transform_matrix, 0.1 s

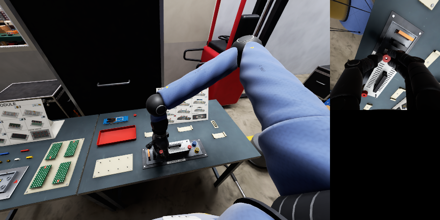R 492 -70 100, 0 -1 -100, 92 40 0, 11, tips 0 -17 177, 15 15 178, -15 18 178. Base. Head -12 43. Camera 138 -22 778, 71 -14 -68, -20 -98 0
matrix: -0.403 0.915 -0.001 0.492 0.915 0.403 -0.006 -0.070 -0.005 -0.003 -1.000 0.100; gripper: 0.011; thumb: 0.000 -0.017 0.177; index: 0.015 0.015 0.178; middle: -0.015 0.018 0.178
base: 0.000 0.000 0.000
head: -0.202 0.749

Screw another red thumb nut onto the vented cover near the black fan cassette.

matrix: -0.599 0.801 0.000 0.493 0.801 0.599 0.003 -0.069 0.003 0.002 -1.000 0.104; gripper: 0.014; thumb: 0.000 -0.019 0.177; index: 0.015 0.018 0.178; middle: -0.015 0.021 0.178
head: -0.204 0.750
